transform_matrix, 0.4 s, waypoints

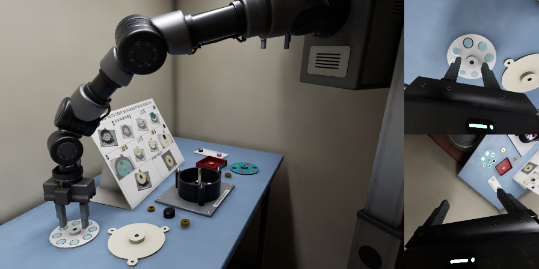R 456 -22 488, 0 0 -100, 0 100 0, 110. L 271 777 34, 0 0 -100, -53 -85 0, 47. Base. Camera -455 808 479, 84 -47 -29, -48 -88 2
right matrix: -1.000 -0.001 0.000 0.456 -0.001 1.000 0.000 -0.022 0.000 0.000 -1.000 0.488; gripper: 0.110
left matrix: 0.849 -0.528 0.000 0.271 -0.528 -0.849 0.001 0.777 -0.001 0.000 -1.000 0.034; gripper: 0.047
base: 0.000 0.000 0.000

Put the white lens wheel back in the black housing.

right matrix: -1.000 -0.001 0.000 0.456 -0.001 1.000 0.000 -0.021 0.000 0.000 -1.000 0.488
left matrix: 0.849 -0.528 0.001 0.270 -0.528 -0.849 0.002 0.777 0.000 -0.003 -1.000 0.021
